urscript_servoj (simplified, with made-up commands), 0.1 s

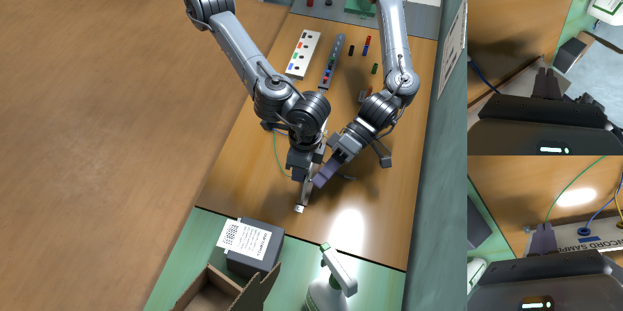R joints 29 -7 -16 57 -32 -86 -10, 548 -58 61, 0 0 -100, -85 52 0, 3. L joints 20 1 -14 54 -45 -16 -82, 571 -16 53, 42 -74 -52, 49 -29 82, 4. Torso joints 786. Camera 1090 -288 888, -60 9 -79, 18 98 -3
right: servoj([0.5039, -0.1149, -0.2847, 0.9960, -0.5503, -1.4984, -0.1717])
right: rq_move(246)
left: servoj([0.3461, 0.0246, -0.2388, 0.9482, -0.7858, -0.2743, -1.4379])
left: rq_move(245)
set_torso([0.786])

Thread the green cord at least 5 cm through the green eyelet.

right: servoj([0.5040, -0.1147, -0.2856, 0.9957, -0.5501, -1.4983, -0.1715])
right: rq_move(194)
left: rq_move(255)
